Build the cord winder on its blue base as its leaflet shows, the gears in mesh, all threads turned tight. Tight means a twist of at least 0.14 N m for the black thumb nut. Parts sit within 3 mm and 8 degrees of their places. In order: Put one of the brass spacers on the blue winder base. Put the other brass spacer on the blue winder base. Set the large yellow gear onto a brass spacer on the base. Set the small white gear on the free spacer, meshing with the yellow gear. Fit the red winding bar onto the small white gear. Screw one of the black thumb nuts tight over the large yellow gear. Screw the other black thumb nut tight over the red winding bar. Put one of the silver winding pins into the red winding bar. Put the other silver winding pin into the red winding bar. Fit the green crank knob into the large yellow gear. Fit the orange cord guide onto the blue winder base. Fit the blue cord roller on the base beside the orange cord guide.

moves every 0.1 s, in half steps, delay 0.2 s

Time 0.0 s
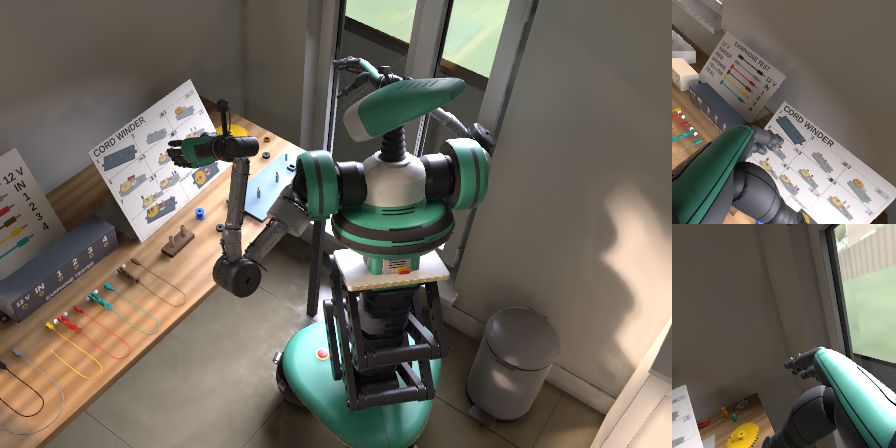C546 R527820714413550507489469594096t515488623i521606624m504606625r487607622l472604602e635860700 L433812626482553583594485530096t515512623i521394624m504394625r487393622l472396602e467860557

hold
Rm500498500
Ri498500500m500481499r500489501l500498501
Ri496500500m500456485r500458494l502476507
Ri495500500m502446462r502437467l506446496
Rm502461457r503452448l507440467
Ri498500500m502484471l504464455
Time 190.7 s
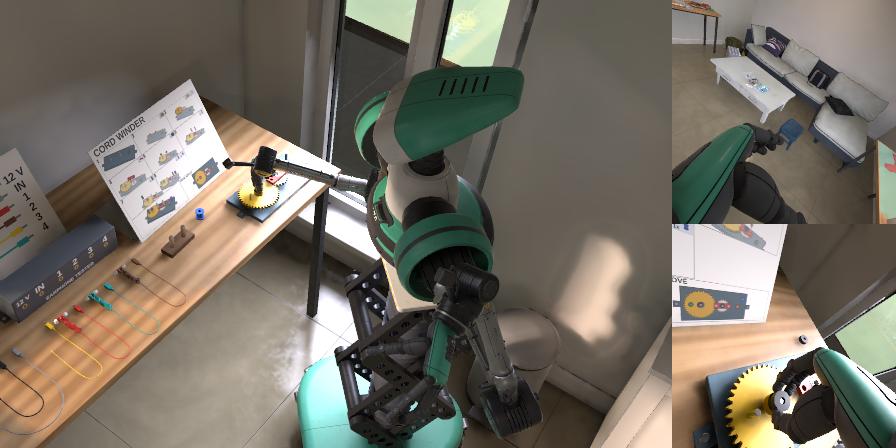C546 R471884663500600500490500599021t512529624i525562625m506568625r490543556l478542551e560844626 L541757419417553485473485595096t515512623i521394624m504394625r487393622l472396602e608805439

Rt503490500i500512500m500506500r500498506l500499503
Rt502493500i498510501m500503500r500499505l501498506
Rt501498500i498503501m500499500l500500504
R499494498t501501500m500499500r500500502l500500502
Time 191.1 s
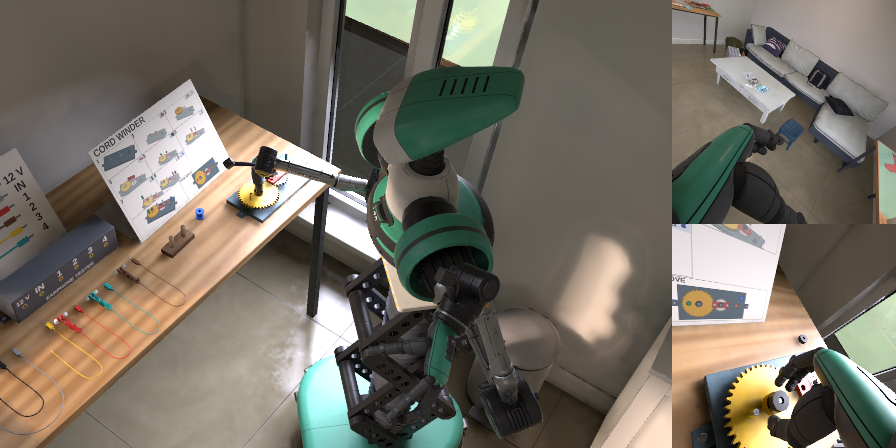C546 R471884664500600500490500599040t514520624i525574625m506574625r490541561l478540555e560844626 L541757419417553485473485595096t515512623i521394624m504394625r487393622l472396602e608805439

R500484500r500500502l500500502
R498470501r500500502
R499458503500498500500r500500502
R501454516505490503500l501500501
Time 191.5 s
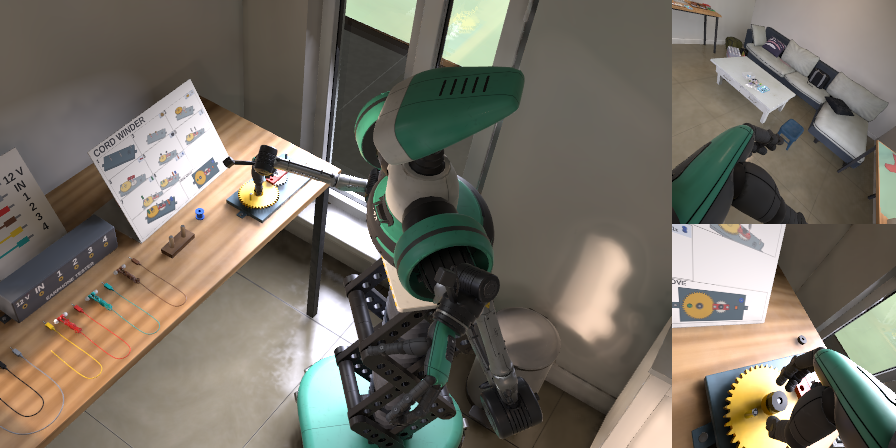C546 R471880663500600500490500599038t515520624i523573626m506573625r490541564l478540558e559844626 L541757419417553485473485595096t515512623i521394624m504394625r487393622l472396602e608805439

R507454540511476507500e537486536
R510466562516462511500r500499501e563478549
R513480578518452511500l500499501e577468552
R514494586518446509500r500499501e577458554
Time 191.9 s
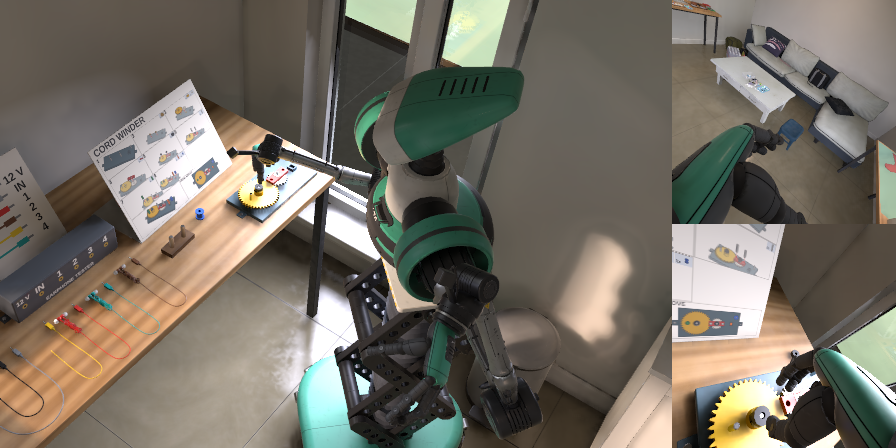C546 R472873670495600506475493597038t515520624i523573626m506573625r490541565l479540559e565841632 L541757418417553485473485595096t515512623i521394624m504394625r487393622l472396602e608805439

R512500593516442503500
R513502595513442500500
R511502597507442496500
R511502597501442491500
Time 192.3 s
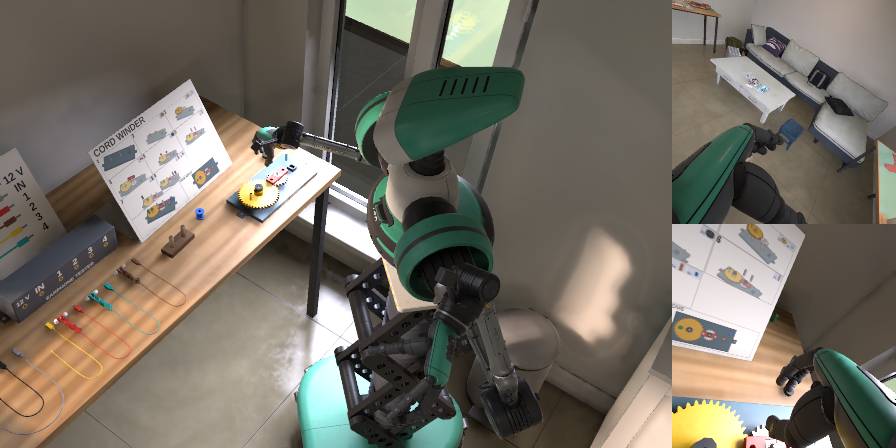C546 R473873688489599512441483579038t515520624i523573626m506573625r490540566l478539560e578832645 L541757419416553485473485595096t515512623i521394624m504394625r487393622l472396602e608805439

R509502596498442488500
R506512593493444485500
R504528589489450485500e450428572
R503544573487460487500e436470541
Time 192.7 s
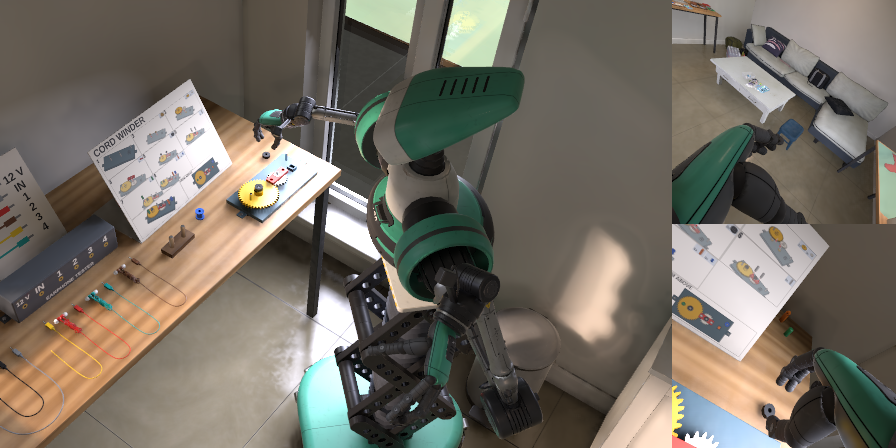C546 R475875709495600506411493545038t515520624i523573626m506573625r490540566l478539560e579813664 L542757419416553485473485595096t515512623i521394624m504394625r487393622l472396602e608805439

R502562544491476492500
R503562520497488497500
R504552505
R503530501500500500500
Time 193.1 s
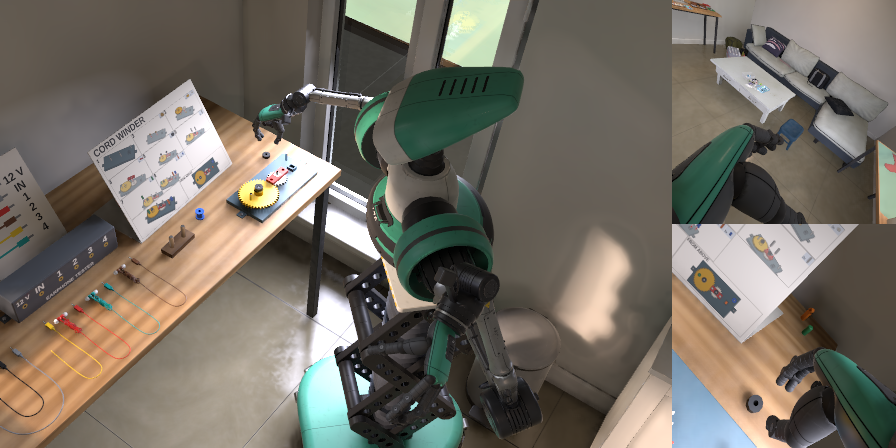C546 R476886717500600500405500531038t515520624i523573626m506573625r490540566l478539560e567811668 L541757419417553485473485595096t515512623i521394624m504394625r487393622l472396602e608805439

R500514500
R500504500
hold
hold
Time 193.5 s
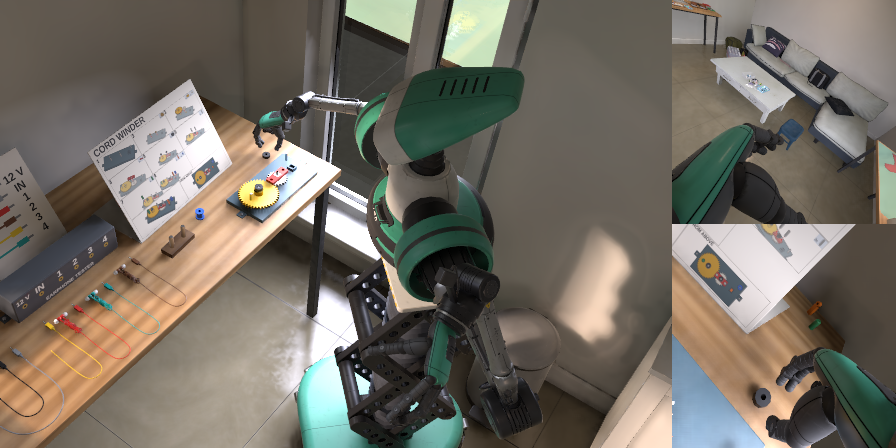C546 R476889717500600500405500531038t515520624i523573626m506573625r490540566l478539560e566812667 L541757419417553485473485595096t515512623i521394624m504394625r487393622l472396602e608805439

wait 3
R496500493
R491502486
R490508482
R490514482
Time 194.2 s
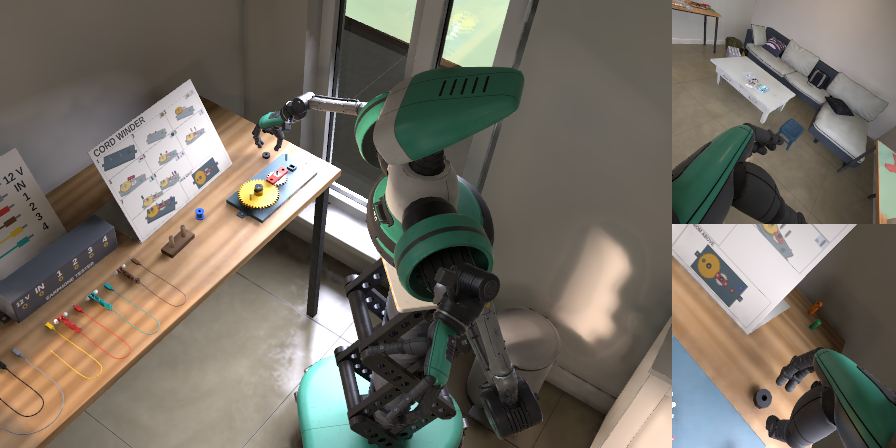C546 R475889715500600500405500531038t515520624i523573626m506573625r490540566l478539560e566812667 L541757419417553485473485595096t515512623i521394624m504394625r487393622l472396602e608805439

R494520487
R496522495
R499522498
R500518500
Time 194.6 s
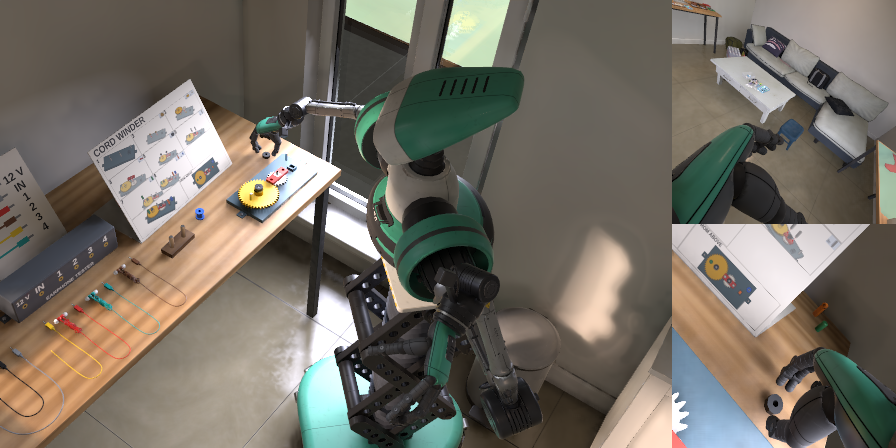C546 R474893713500600500405500531038t515520624i523573626m506573625r490540566l478539560e565814666 L541757419417553485473485595096t515512623i521394624m504394625r487393622l472396602e608805439

hold
hold
hold
R500500500t500502500i500497500m500497500
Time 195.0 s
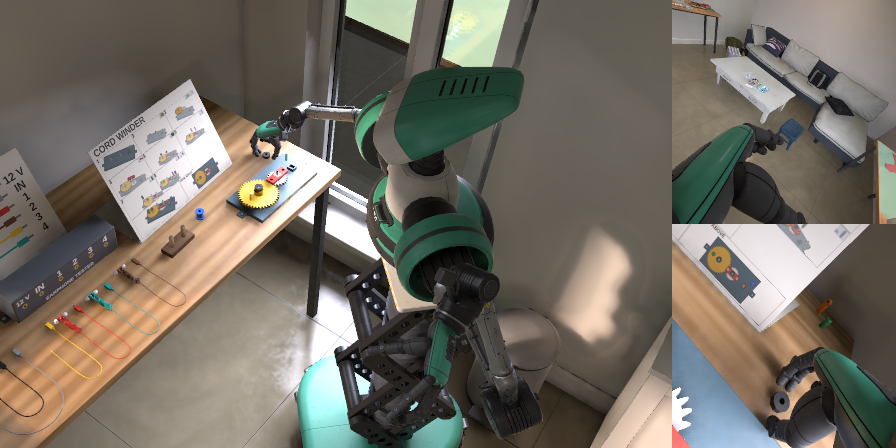C546 R474895713500600500405500531038t515520624i523573626m506573625r490540566l478539560e564815666 L541757419417553485473485595096t515512623i521394624m504394625r487393622l472396602e608805439

Rt500504500i500494500m500495500
Rt500504500i500494500m500495500
Rt500504500i500494500m500495500
Rt500503500i500494500m500495500
Rt500503500i500494500m500495500
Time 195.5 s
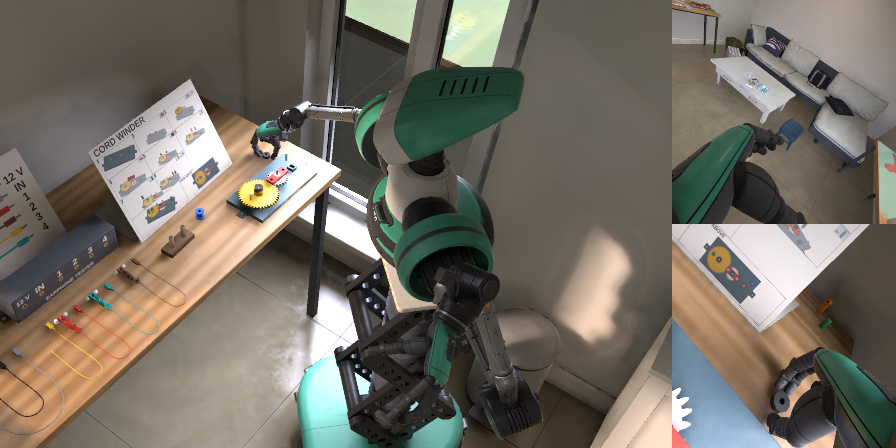C546 R474895713500600500405500531026t515525624i523566626m506567625r490540566l478539560e564815666 L541757419417553485473485595096t515512623i521394624m504394625r487393622l472396602e608805439

Rt500504500i500494500m500495500
Rt500504500i500494500m500495500
Rt500501500i500498499m500499499
Rt500507498i499496498m500497498r500500499l500501499
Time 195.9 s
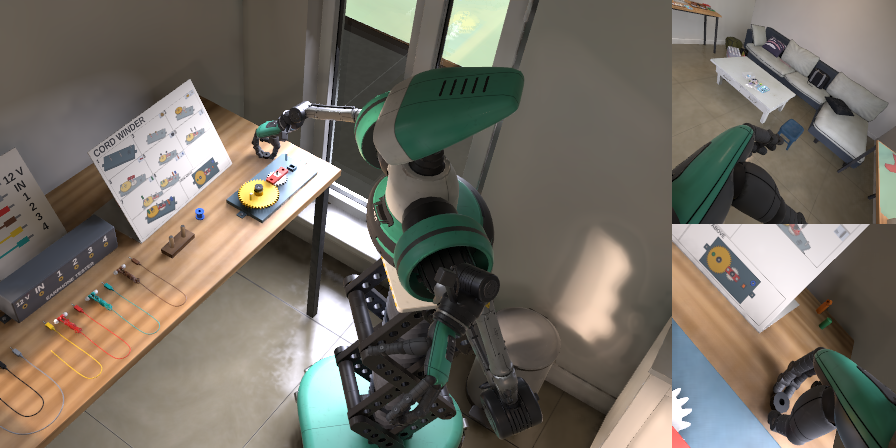C546 R474895713500600500405500531020t515526625i524560626m506562626r490540566l478539560e564815666 L541757419417553485473485595096t515512623i521394624m504394625r487393622l472396602e608805439

Rt501515496i499494497m500495497r500500497l501500497
Rt502518495i499492497m500493497l501501497
Rm500492497r500500497
Rt502517495i498492498r500500497l501501498
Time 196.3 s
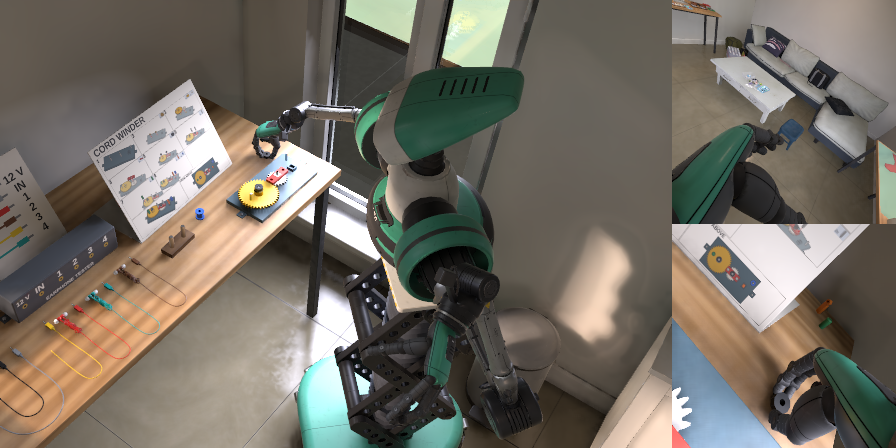C546 R474896713500600500405500531017t515528624i524559625m506562625r490540563l479539557e564815666 L541757419417553485473485595096t515512623i521394624m504394625r487393622l472396602e608805439

Rl500500498
Rr500500497l500500498
hold
Ri499491497m499491497r500501497l500501498
